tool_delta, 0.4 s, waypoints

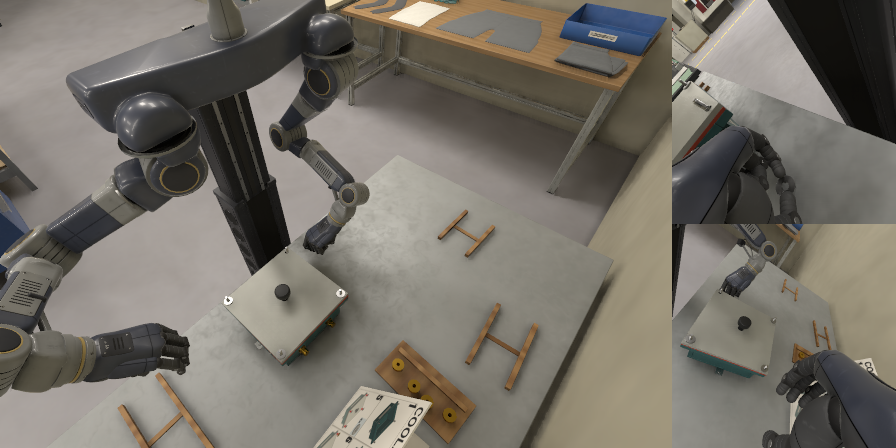R -335 595 209, 0 100 0, 85 1 53, 40, tips 15 19 124, 21 74 126, 4 74 125, -13 75 122, -28 76 109. L -96 897 661, 0 100 0, 93 0 38, 8, tips 18 -30 107, 18 -62 108, 7 -45 64, -10 -41 57, -22 -42 52. Base. Camera 916, -4 76 65, 100 5 0

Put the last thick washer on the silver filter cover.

R500500500500500500501t500500500i500499500m500500500r500500500l500500500 L500499446498508500492t500498498i501505499m500500500r500500500l500500500 B500500500
